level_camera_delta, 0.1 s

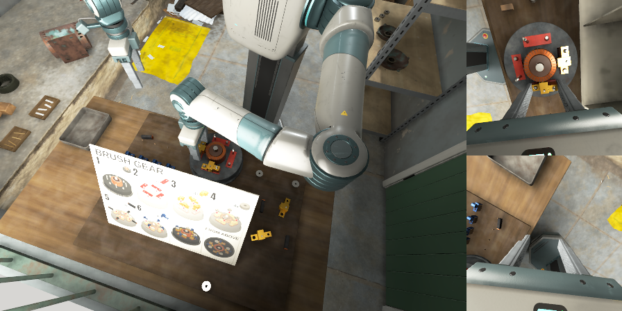R -319 593 593, 0 100 0, -9 0 100, 72. L -90 663 341, 0 100 0, -29 0 -96, 62. Base. Camera 746, 3 90 43, 100 -3 0

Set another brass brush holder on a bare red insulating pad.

R500500500500500500500 L501504501500501500490 B500500500
